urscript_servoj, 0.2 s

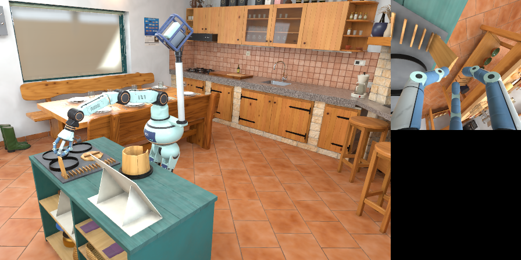R joints -7 69 32 -5 45 8, 821 83 182, 50 1 -87, 87 1 50, 31, tips 0 -24 147, 20 11 146, -20 11 147. Torso joints 311. Base. Camera 1349 1705 897, -69 -65 -34, -69 72 3
servoj([-0.1155, 1.2012, 0.5589, -0.0838, 0.7783, 0.1441])
rq_move(200)
set_thumb([0.000, -0.024, 0.147])
set_index([0.020, 0.011, 0.146])
set_middle([-0.020, 0.011, 0.147])
set_torso([0.311])
set_base([0.000, 0.000, 0.0000])

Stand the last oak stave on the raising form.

servoj([-0.1153, 1.2277, 0.5587, -0.0861, 0.7522, 0.1471])
rq_move(234)
set_thumb([0.000, -0.011, 0.147])
set_index([0.010, 0.005, 0.146])
set_middle([-0.010, 0.005, 0.147])
